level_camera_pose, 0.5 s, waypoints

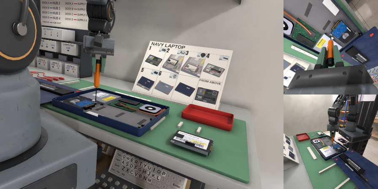R -142 107 657, 0 100 0, -93 0 -38, 18. Base. Camera 257, 3 27 96, 99 -12 0
R465527414500600500407500462018 B500500500

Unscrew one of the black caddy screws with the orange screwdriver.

R465528414500600500503500400009
